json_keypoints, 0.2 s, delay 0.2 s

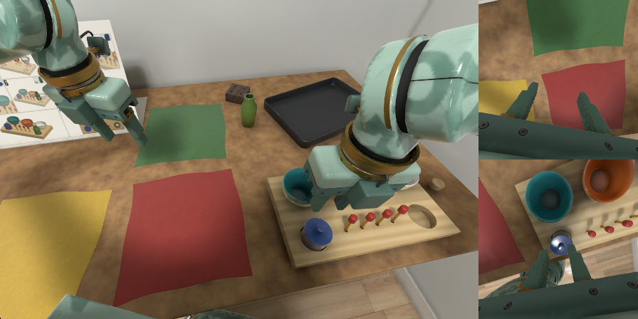R 367 -100 146, 2 0 -100, 26 -96 1, 31. L 421 292 166, 8 -1 -100, -1 -100 1, 64. Base. Head 11 51. Camera 196 15 441, 61 12 -78, 20 -98 0
{"right": {"points": [364.1, -99.7, 266.1, 360.0, -75.6, 145.9, 373.3, -124.4, 146.3]}, "left": {"points": [411.7, 293.1, 285.9, 420.9, 250.5, 166.6, 421.7, 334.1, 166.1]}, "base": [0.0, 0.0, 0.000], "head": [0.199, 0.899]}

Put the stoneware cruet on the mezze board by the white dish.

{"right": {"points": [371.9, -95.2, 268.6, 369.9, -70.2, 148.5, 383.6, -118.9, 148.8]}, "left": {"points": [411.8, 293.0, 285.7, 421.0, 250.3, 166.3, 421.8, 333.9, 165.8]}, "base": [-0.1, 0.0, 0.001]}
